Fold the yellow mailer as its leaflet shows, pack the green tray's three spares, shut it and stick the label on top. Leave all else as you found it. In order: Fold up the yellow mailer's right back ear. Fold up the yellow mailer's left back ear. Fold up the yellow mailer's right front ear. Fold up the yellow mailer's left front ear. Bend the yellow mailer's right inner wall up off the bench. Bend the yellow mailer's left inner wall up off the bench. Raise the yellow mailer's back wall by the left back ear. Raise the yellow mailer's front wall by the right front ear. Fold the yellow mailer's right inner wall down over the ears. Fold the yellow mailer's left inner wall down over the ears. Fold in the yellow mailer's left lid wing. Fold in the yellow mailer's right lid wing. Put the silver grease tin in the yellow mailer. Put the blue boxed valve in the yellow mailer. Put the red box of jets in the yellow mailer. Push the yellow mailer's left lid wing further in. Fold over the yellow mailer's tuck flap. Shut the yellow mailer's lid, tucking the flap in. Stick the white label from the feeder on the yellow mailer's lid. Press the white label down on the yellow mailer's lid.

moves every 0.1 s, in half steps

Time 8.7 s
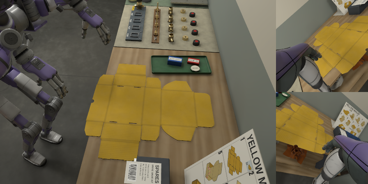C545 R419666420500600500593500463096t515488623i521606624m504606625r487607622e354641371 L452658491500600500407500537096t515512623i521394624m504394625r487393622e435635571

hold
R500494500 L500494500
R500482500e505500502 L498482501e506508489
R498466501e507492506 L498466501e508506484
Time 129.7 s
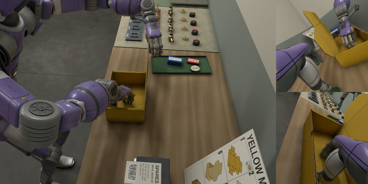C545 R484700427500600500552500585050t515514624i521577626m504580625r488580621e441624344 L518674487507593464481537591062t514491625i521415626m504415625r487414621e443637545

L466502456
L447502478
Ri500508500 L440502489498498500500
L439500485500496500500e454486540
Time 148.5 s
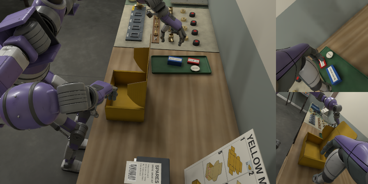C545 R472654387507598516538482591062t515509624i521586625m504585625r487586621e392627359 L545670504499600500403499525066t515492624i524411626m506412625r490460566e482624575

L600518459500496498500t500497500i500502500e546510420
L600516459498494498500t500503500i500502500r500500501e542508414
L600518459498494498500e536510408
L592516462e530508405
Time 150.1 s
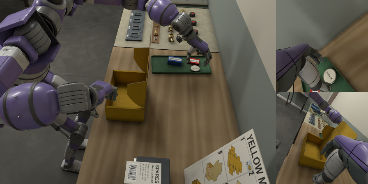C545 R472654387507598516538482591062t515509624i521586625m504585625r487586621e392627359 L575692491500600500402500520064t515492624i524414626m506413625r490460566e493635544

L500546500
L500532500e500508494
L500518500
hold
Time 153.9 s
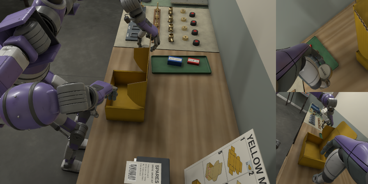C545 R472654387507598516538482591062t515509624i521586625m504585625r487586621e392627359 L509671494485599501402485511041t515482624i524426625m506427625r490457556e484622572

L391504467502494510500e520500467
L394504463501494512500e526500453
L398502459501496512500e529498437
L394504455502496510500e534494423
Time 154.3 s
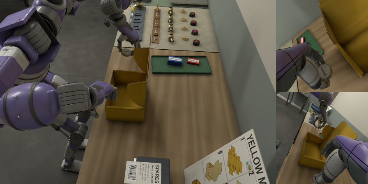C545 R472654387507598516538482591062t515509624i521586625m504585625r487586621e392627359 L486671486478598501403478508041t515482624i524426625m506427625r490457556e489622563

L411502440500496508500e532474403
L434502421e527454383
L456500402e520454373
L477502393500500500500e508474372
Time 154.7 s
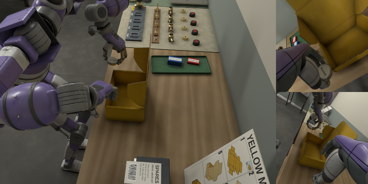C545 R472654387507598516538482591062t515509624i521586625m504585625r487586621e392627359 L473672468476597502403476506041t515482624i524426625m506427625r490457556e495614539

L489500387500500498500
L497498388498500494500
L516500403499500486500
L545500426497500476500
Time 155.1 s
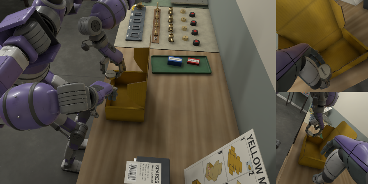C545 R472654387507598516538482591062t515509624i521586625m504585625r487586621e392627359 L475672446483599502402483506041t515482624i524426625m506427625r490457556e493613515

L561498447495500470500e490502459
L558498463497500472500e493502474
L543500478499500480500e497496488
hold
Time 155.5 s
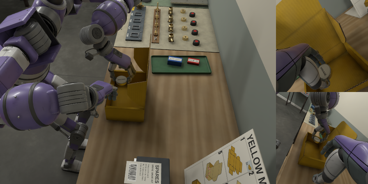C545 R472654387507598516538482591062t515509624i521586625m504585625r487586621e392627359 L486672439500600501400500506041t515482624i524426625m506427625r490457556e491612508

hold
L502500500498500500500
hold
L500500500
hold
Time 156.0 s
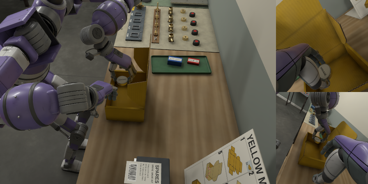C545 R472654387507598516538482591062t515509624i521586625m504585625r487586621e392627359 L486672439500600500400500506041t515482624i524426625m506427625r490457556e492612508

L500504500
L500522500e502528498
L500544498e504558498
L500562498e502576498
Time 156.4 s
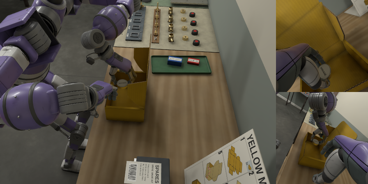C545 R472654387507598516538482591062t515509624i521586625m504585625r487586621e392627359 L486678438500600500400500506041t515482624i524426625m506427625r490457556e492618508

L500570500e498588502
L500574500e494594506
L500570500e490588508
L500558500e488576509
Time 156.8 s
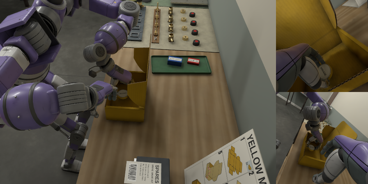C545 R472654387507598516538482591062t515509624i521586625m504585625r487586621e392627359 L486693438500600500400500506041t515482624i524426625m506427625r490457556e491637509

L500542500e488558509
L500530500e490542508
L500522500e492528504
L500512500e496514502
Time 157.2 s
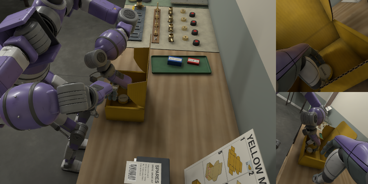C545 R472654387507598516538482591062t515509624i521586625m504585625r487586621e392627359 L486699438500600500400500506041t515482624i524426625m506427625r490457556e488647510

hold
hold
Lt500492499i500505499m500503499
Lt500498500i500501500m500501500e498506502
L500498500t500501500i500499500m500499500
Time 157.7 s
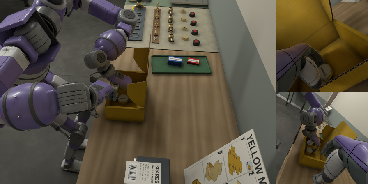C545 R472654387507598516538482591062t515509624i521586625m504585625r487586621e392627359 L486699438500600500400500506042t515483624i524426625m506426625r490457556e488648510

Lt500501500i500498500m500499500e496512502
Lt500502500i500498500m500498500
Lt500502500i500497500m500497500
Lt500506500i500494500m500493500r500501502
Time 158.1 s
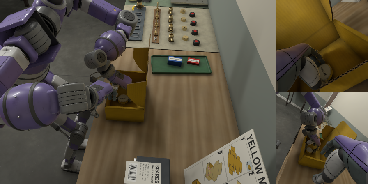C545 R472654387507598516538482591062t515509624i521586625m504585625r487586621e392627359 L486699438500600500400500506046t515485624i524423625m506424625r490457556e488649511

Lt500509500i500490500m500489500r500501505
Lr500503506
Lr500502506
Lr500501505
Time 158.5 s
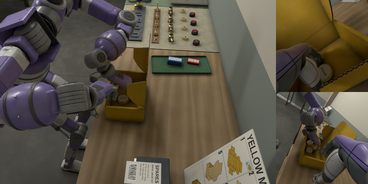C545 R472654387507598516538482591062t515509624i521586625m504585625r487586621e392627359 L486699438500600500400500506064t514493624i524414625m506414625r490460562e488649511

Lt501500500r500500504
hold
hold
L500498500r500500501e496510502
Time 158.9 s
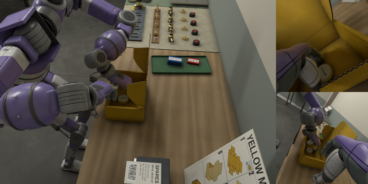C545 R472654387507598516538482591062t515509624i521586625m504585625r487586621e392627359 L486699438500600500400500506065t515493624i524414625m506413625r490460565e488649511

L500496500
L500490500
L500468500
L500444500e512464495
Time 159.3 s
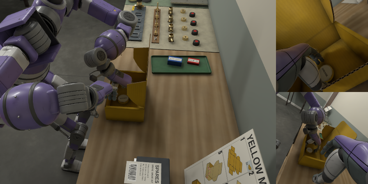C545 R472654387507598516538482591062t515509624i521586625m504585625r487586621e392627359 L486697438500600500400500506065t515493624i524414625m506413625r490460566e488649511

L500420500e518442493
L496408502e520418491
L486410507502500506500e518410495
L471426515501500514500e514416503
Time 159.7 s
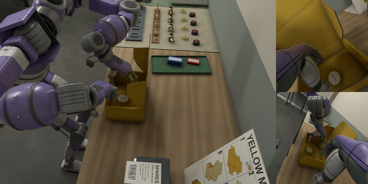C545 R472654387507598517538482591062t515509624i521586625m504585625r487586621e392627359 L485678439498600500400498506065t515493624i524414625m506413625r490460566e492634509

L450456532503500524500e513432519
L438482549503500530500e512442535
L453494574503500526500e513438561
L478500597501500518500e514442593
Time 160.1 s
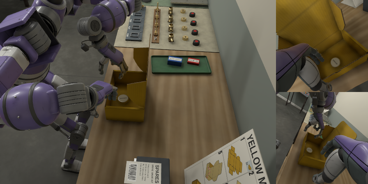C545 R472654387507598517538482591062t515509624i521586625m504585625r487586621e392627359 L473671449481598501402481506065t515493624i524414625m506413625r490460566e494620516

L497502610501500512500e509464611
L509502611502500508500e502490620
L521502607e492500626
L533502602502502502500e482506631
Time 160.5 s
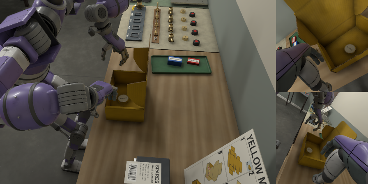C545 R472654387507598517538482591062t515509624i521586625m504585625r487586621e392627359 L474671472475597501403475506065t515493624i524414625m506413625r490460566e495615542

L560500583500504498500e471502619
L585498560500504494500
L598496547500506492500
L600498541498506492500
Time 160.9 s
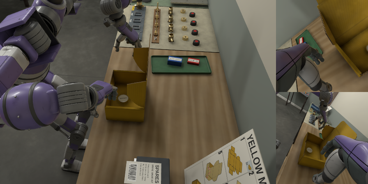C545 R472654387507598517538482591062t515509624i521586625m504585625r487586621e392627359 L491671487478598502403478510065t515493624i524414625m506413625r490460566e488616564

L604500541498506490500
L604500539498506490500
L603502535498506490500
L603504533499506488500
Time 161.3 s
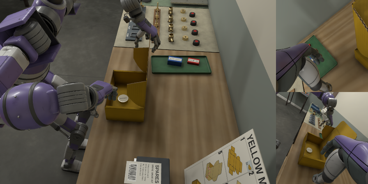C545 R472654387507598516538482591062t515509624i521586625m504585625r487586621e392627359 L514671495485599501402485514065t515493624i524414625m506413625r490460566e483619573

L603508531499506488500
L607512527499508486500
L605516523499508486500e502512498
L599516521497508486500e506510490
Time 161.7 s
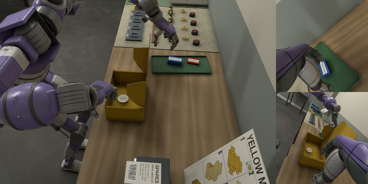C545 R472654387507598516538482591062t515509624i521586625m504585625r487586621e392627359 L533673501492600501402492519065t515493624i524414625m506413625r490460566e482622575

L585514516497508488500e506510490
L562512511498506492500
L532508503
L510502500500500496500
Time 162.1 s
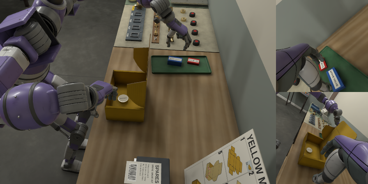C545 R472654387507598516538482591062t515509624i521586625m504585625r487586621e392627359 L550676505499600500403499524065t515493624i524414625m506413625r490460566e483623573

L500500498
hold
hold
hold
L500500498
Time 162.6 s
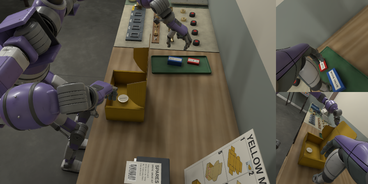C545 R472654387507598516538482591062t515509624i521586625m504585625r487586621e392627359 L550676504500600500403500524065t515493624i524414625m506413625r490460566e483624573

hold
hold
L500502500
L498516500t500506500i500494500m500494500
L498534500t500511500i500489500m500489500
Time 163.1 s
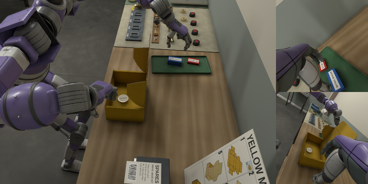C545 R472654387507598516538482591062t515509624i521586625m504585625r487586621e392627359 L550677504500600500403500524067t515494624i524413625m506412625r490460566e484624573

L498550500500498500500
L500558500i500494500
L500558500
L500550500e502518492
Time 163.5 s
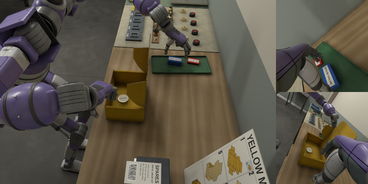C545 R472654387507598516538482591062t515509624i521586625m504585625r487586621e392627359 L550689504500600500403500523087t515504624i524402625m506403625r490460566e484630572

L498540498
L498532500
L500524502
L500518500
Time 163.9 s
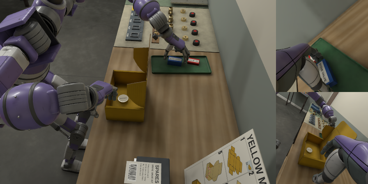C545 R472654387507598516538482591062t515509624i521586625m504585625r487586621e392627359 L550696504500600500403500523087t515504624i524402625m506402625r490460566e484633571

hold
L500502500
hold
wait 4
L502500502
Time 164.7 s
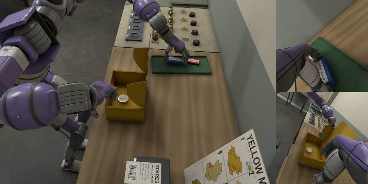C545 R472654387507598516538482591062t515509624i521586625m504585625r487586621e392627359 L550697504500600500403500523087t515504624i524402625m506402625r490460566e484634571

hold
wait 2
Lt500495500i500506500m500505500
hold
Lt500495500m500505500
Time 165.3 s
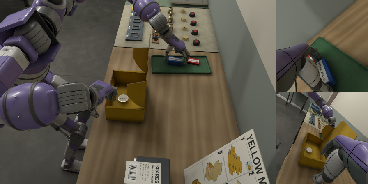C545 R472654387507598516538482591062t515509624i521586625m504585625r487586621e392627359 L550697504500600500403500523079t515501624i524407625m506406625r490460566e483634571

Lt500495500i500506500m500505500
Lt500495500i500506500m500505500
Lt500495500i500506500m500505500
Lt500499500i500501500m500505500
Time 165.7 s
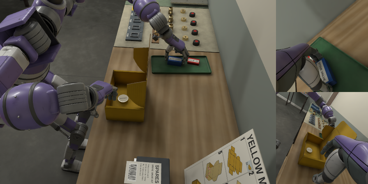C545 R472654387507598516538482591062t515509624i521586625m504585625r487586621e392627359 L550697504500600500403500523070t515497624i524412625m506411625r490460566e483634571

Lt500501500m500501500
Lt500495500i499503500m500501500
Lt500489500i499505500m500503499r500500497
Lt500486500i499507500m500505499
Lr500500497
L500492500t500487500i500508500m500506500r500500497
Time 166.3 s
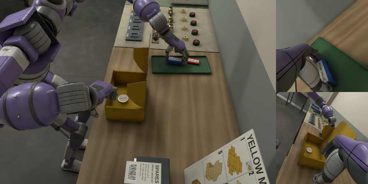C545 R472654387507598516538482591062t515509624i521586625m504585625r487586621e392627359 L550697504500600500403500523067t515495624i524413625m506412625r490460563e483634571

L500480500r500500497
L500460500
L500436500t501487500r500500497
L494418498500500502500e500458508
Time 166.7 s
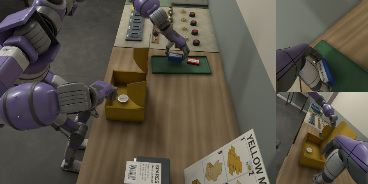C545 R472654387507598516538482591062t515509624i521586625m504585625r487586621e392627359 L550689505500600500403500523067t515495624i524413625m506413625r490460560e483630572

L484404495500498502500e500448508
L460414492502496506500r500499498
L429440487502494510500
L407470480501494512500
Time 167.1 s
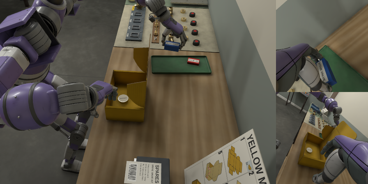C545 R472654387507598517538482591062t515509624i521586625m504585625r487586621e392627359 L541672503497600500402497520067t515495624i524413625m506413625r490459557e482621574

L401490477501494512500r500499499
L399496475501492512500e500488498
L397500471503492512500e506486490
L395502467503494512500r500499499e513490481
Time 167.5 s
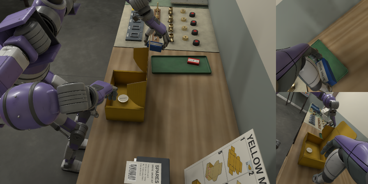C545 R472654387507598516538482591062t515509624i521586625m504585625r487586621e392627359 L520670497489599501402489515067t515495624i524413625m506413625r490458557e482619574

L397504465501494512500e515494477
L400502463501494512500
L400502461502494510500
L400504459502494510500
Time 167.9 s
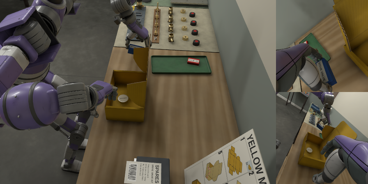C545 R472654387507598516538482591062t515509624i521586625m504585625r487586621e392627359 L497671490481598502402481510067t515495624i524413625m506413625r490457556e486618567

L400504459502494510500e531496437
L408504452502496510500e532492421
L421502438
L442500419500498504500e525482385
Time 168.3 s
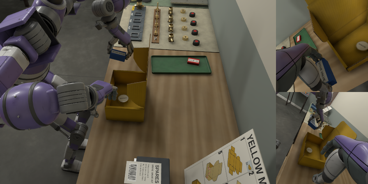C545 R472654387507598516538482591062t515509624i521586625m504585625r487586621e392627359 L478671479476597502403476507067t515495624i524413625m506413625r490457556e493617550

L466500402500498502500e516468379
L483500395e505476382
L489500393500500498500t502487500e497494386
L497500398498500494500e491500397
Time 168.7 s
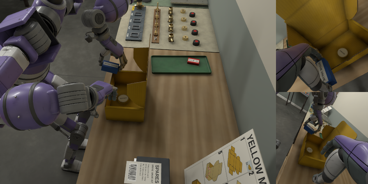C545 R472654387507598516538482591062t515509624i521586625m504585625r487586621e392627359 L472672460475597502403475506067t515495624i524413625m506413625r490457556e495613524

L511498402496500490500e484492411
L528498409497500486500e483496427
L546500424499500484500e485512441
L555500430499500482500e486508453
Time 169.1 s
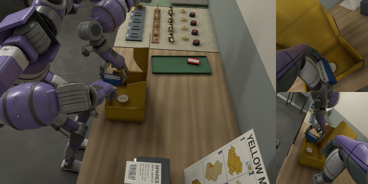C545 R472654387507598516538482591062t515509624i521586625m504585625r487586621e392627359 L477671438485599502401485506067t516495624i524413625m506413625r490457556e491613507

L557500433497500480500
L553498438497500480500
L544500450497502484500e487508469
L534500466499502488500e491514478
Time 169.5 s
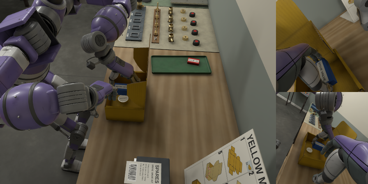C545 R472654387507598516538482591062t515509624i521586625m504585625r487586621e392627359 L489671424497600501400497506067t516495624i524413625m506413625r490457556e488613497

L517500487498500494500e496504492
hold
hold
L502500500
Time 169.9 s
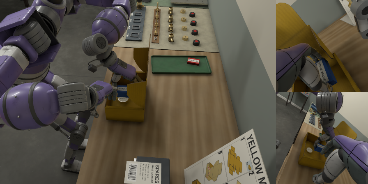C545 R472654387507598516538482591062t515509624i521586625m504585625r487586621e392627359 L491671423500600500400500506067t516495624i524413625m506413625r490457556e487614496

hold
hold
L498520502e502528498
L498542502t500487500e504554500
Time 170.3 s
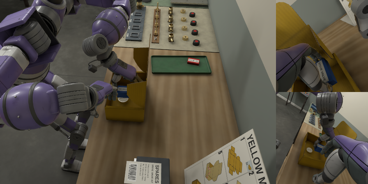C545 R472654387507598516538482591062t515509624i521586625m504585625r487586621e392627359 L491673423500600500400500506067t516495624i524413625m506413625r490457556e487616496

L500556502e502570502
L500562502e498576502
L500570500e494586506
L500570500e490584506
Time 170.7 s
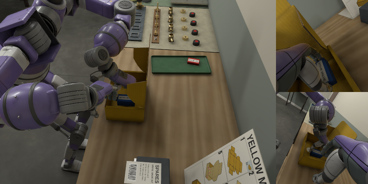C545 R472654387507598516538482591062t515509624i521586625m504585625r487586621e392627359 L491686423500600500400500506067t516495624i524413625m506413625r490457556e487633497

L500554500e488568505
L500540500e488554505
L500526500e490538504
L500522500e492528504
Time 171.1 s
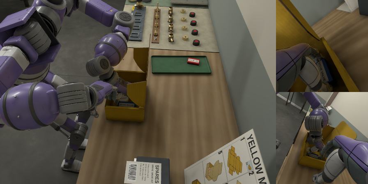C545 R472654387507598516538482591062t515509624i521586625m504585625r487586621e392627359 L491696423500600500400500506067t516495624i524413625m506413625r490457556e484645498

L500512500
hold
hold
Lt500490500i500506500m500504499
Lt500497500i500502500m500501500
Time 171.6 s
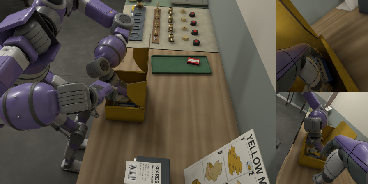C545 R472654387507598516538482591062t515509624i521586625m504585625r487586621e392627359 L491697423500600500400500506067t516495624i524413625m506413625r490457556e484646498

L500498500t500501500i500499500m500499500
Lt500501500i500498500m500499500
Lt500502500i500498500m500498500
Lt500502500i500498500m500497500
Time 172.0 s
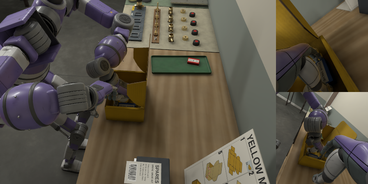C545 R472654387507598516538482591062t515509624i521586625m504585625r487586621e392627359 L491697423500600500400500506071t516497624i524411625m506411625r490457556e484646498

Lt500505500i500494500m500494500r500501502
Li500494500m500494500r500501505
Lr500501505
Li499498500r500501505
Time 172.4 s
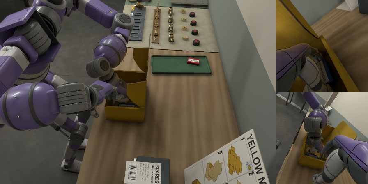C545 R472654387507598516538482591062t515509624i521586625m504585625r487586621e392627359 L491697423500600500400500506082t516502624i524405625m506405625r490458560e484646498

Lt499500500r500501505
Lr500501505
L500498500
L500496500
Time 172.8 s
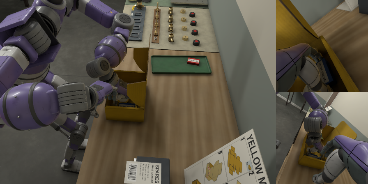C545 R472654387507598516538482591062t515509624i521586625m504585625r487586621e392627359 L491697423500600500400500506083t515502624i523404625m506405625r490460565e484646498

L500490500
L500470500
L500446500
L500422500e510458494
